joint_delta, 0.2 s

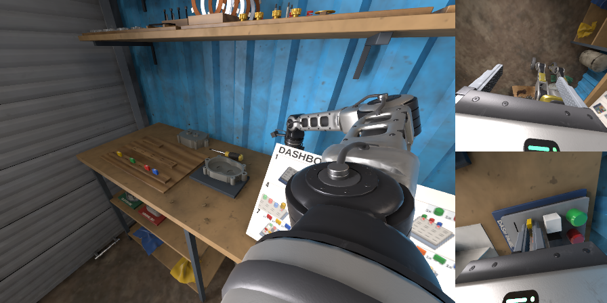R joints 72 107 -100 70 -74 66 -40, 176 -699 63, 0 0 -100, -1 -100 0, 8. L joints -9 127 29 112 130 -90 35, 339 302 354, 0 0 -100, 0 -100 0, 110. Torso joints 462. Base. Head -58 32. Camera 87 -75 507, 45 -72 -53, -85 -53 0

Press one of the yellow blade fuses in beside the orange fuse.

R497485475486516479492492 L498504502499502501501500 B500500500 E501500
